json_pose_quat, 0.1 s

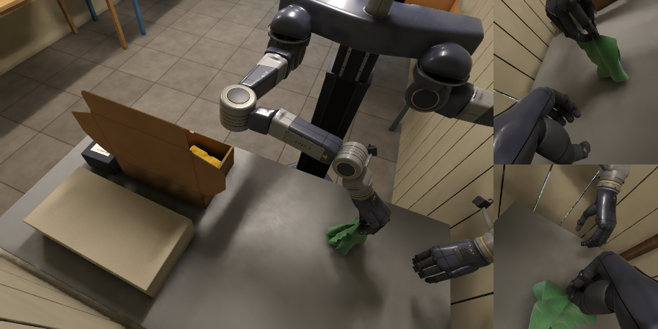R 422 175 938, 0 0 -100, 25 97 0, 0, tips 14 44 124, 21 50 126, 2 49 126, -13 47 122, -27 49 109. L 452 364 903, 0 0 -100, -53 85 0, 40, tips 15 -19 124, 21 -74 126, 4 -74 126, -12 -75 122, -27 -77 109. Base. Camera 858 -24 1642, -55 -21 -81, -40 92 4
{"right": {"position": [0.422, 0.175, 0.938], "rotation": [0.001, 0.125, 0.992, 0.000], "gripper": 0.000, "thumb": [0.014, 0.044, 0.124], "index": [0.021, 0.050, 0.126], "middle": [0.002, 0.049, 0.126], "ring": [-0.013, 0.047, 0.122], "little": [-0.027, 0.049, 0.109]}, "left": {"position": [0.452, 0.364, 0.903], "rotation": [0.002, 0.273, -0.962, 0.002], "gripper": 0.040, "thumb": [0.015, -0.019, 0.124], "index": [0.021, -0.074, 0.126], "middle": [0.004, -0.074, 0.126], "ring": [-0.012, -0.075, 0.122], "little": [-0.027, -0.077, 0.109]}, "base": [0.000, 0.000, 0.000]}

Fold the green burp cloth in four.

{"right": {"position": [0.421, 0.175, 0.938], "rotation": [0.001, 0.124, 0.992, -0.001], "thumb": [0.020, 0.078, 0.105], "index": [0.018, 0.029, 0.115], "middle": [0.005, 0.037, 0.119], "little": [-0.028, 0.049, 0.109]}, "left": {"position": [0.452, 0.364, 0.902]}}
